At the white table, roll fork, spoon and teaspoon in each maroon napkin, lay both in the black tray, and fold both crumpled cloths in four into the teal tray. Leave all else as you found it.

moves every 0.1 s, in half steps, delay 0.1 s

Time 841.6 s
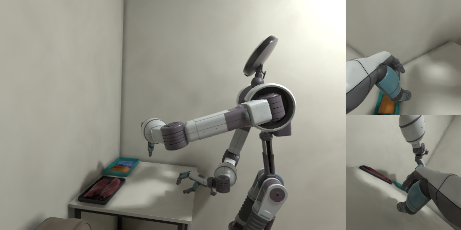C508 R523657592435569531438428531044t521526654i530590655m506590655e616635675 L467622657495599515503516401065t521485653i530400654m506399655e505561517

hold
hold
hold
hold
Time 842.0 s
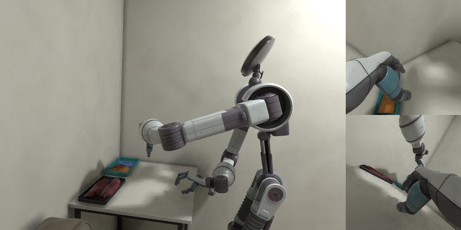C508 R522658592435570531438428531044t521526654i530590655m506590655e616635675 L466622657496599515503516401065t521485653i530400654m506399655e504561517

hold
hold
hold
hold
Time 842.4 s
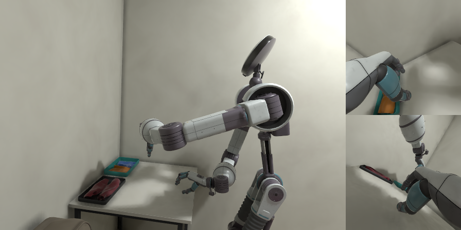C508 R522658592435570531438428531044t521526654i530590655m506590655e616635675 L466623657496599515503515401065t521485653i530400654m506399655e504561517

hold
hold
hold
hold
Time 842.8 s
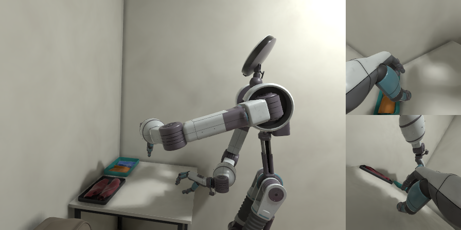C508 R522658592435570531438428531044t521526654i530590655m506590655e616635675 L466623657496599515503516401065t521485653i530400654m506399655e504561517

hold
hold
hold
hold
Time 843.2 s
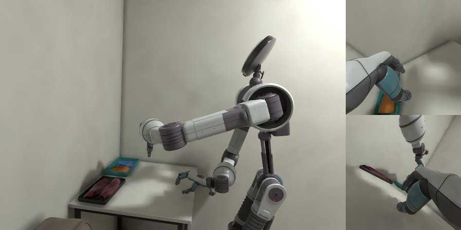C508 R522658592435570531438428531044t521526654i530590655m506590655e616635675 L466623657496599515503516401065t521485653i530400654m506399655e504561517

hold
hold
hold
hold
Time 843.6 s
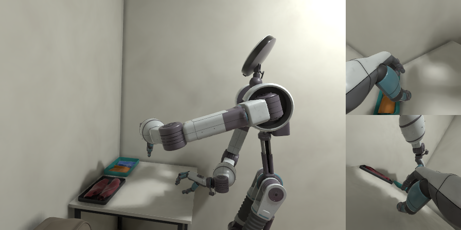C508 R522658592435570531438428531044t521526654i530590655m506590655e616635675 L466623657496599515503516401065t521485653i530400654m506399655e504561517

done
